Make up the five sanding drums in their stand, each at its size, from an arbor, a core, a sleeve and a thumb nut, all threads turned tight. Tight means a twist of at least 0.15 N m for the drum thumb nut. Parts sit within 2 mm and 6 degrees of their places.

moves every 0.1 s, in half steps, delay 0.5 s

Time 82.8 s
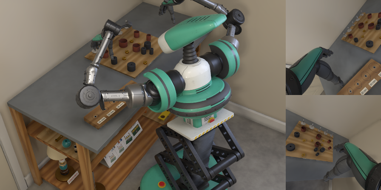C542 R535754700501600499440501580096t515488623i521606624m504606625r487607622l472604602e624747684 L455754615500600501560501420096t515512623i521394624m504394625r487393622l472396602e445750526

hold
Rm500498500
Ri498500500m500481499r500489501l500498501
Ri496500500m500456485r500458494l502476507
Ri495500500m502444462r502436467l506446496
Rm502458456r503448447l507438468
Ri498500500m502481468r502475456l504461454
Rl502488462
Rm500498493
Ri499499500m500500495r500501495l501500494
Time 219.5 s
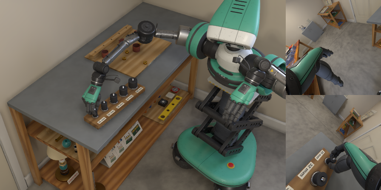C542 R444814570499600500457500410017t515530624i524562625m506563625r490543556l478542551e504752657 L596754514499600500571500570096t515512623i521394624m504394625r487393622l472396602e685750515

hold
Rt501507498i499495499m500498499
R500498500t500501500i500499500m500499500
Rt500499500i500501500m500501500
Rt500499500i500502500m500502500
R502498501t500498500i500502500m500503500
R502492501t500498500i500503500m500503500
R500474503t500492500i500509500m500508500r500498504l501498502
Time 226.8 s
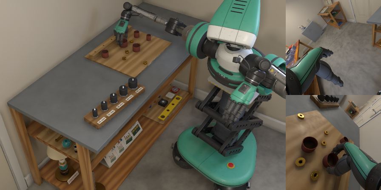C542 R468820739500600502457502410049t515515624i524579625m506578625r490540564l479539558e548783724 L596754514499600500571500570096t515512623i521394624m504394625r487393622l472396602e685750515

R517480410498492499500
R515484419498492499500e523514502
R512490437498494499500r499501498l500501499
R508494459
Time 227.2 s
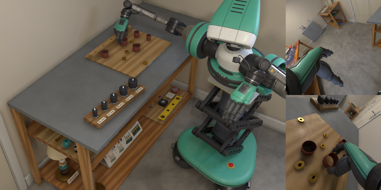C542 R468815735500600502458502409048t515514624i524578625m506577625r490540560l479539555e549783724 L596754514499600500571500570096t515512623i521394624m504394625r487393622l472396602e685750515

R503498482499498502500
R501500496r500502499l500501499
hold
R500498500498500499500
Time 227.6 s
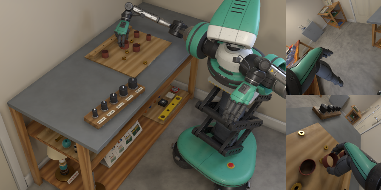C542 R472810718500600502463502407048t515514624i524578625m506577625r490541558l479539553e554787725 L596754514500600500571500570096t515512623i521394624m504394625r487393622l472396602e685750515

hold
hold
R505496474500498500500
R511490446500494500500
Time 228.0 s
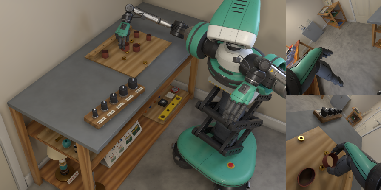C542 R473810713499600502465501407048t515514624i524578625m506577625r490542556l478541551e556788725 L596754514500600500571500570096t515512623i521394624m504394625r487393622l472396602e685750515

R517484418500492500500
R517482403500492500500
R518482396500490500500
R519480394500490500500e494500498
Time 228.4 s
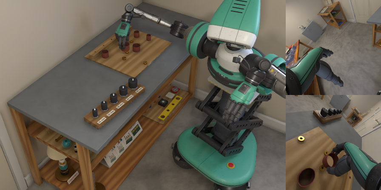C542 R473809713500600501464501407048t515514624i524578625m506577625r490543556l478541551e555788725 L596754514499600500571500570096t515512623i521394624m504394625r487393622l472396602e685750515

R520480396497490500500e490492500
R520480396497490500500
R519482394498490499500
R518480396500490500500
